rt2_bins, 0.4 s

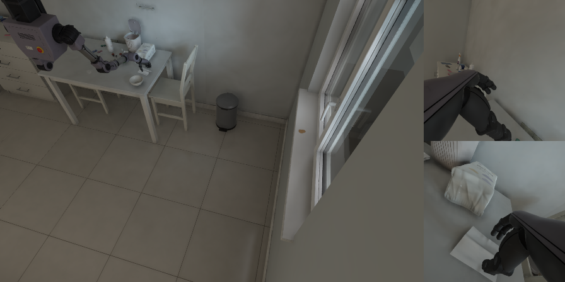R 555 -401 42, 2 0 -100, 97 -23 2, 53, tips 15 13 124, 24 81 125, 5 81 125, -14 81 122, -35 81 110. L 575 237 324, 82 -8 -56, -28 -92 -27, 85, tips 15 4 125, 25 -97 125, 5 -97 126, -15 -97 122, -38 -95 107. Base. Camera -1297 -1610 1565, 60 18 -78, 28 -96 -1

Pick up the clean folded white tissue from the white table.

0 128 130 106 127 128 127 115 128 128 128 128 128 128 128 128 128 128 128 128 128 128 128 128 128 128 128 128 128 29 128 128 128 128 128 128 128 128 128 128 128 128 128 128 128 128 128 128
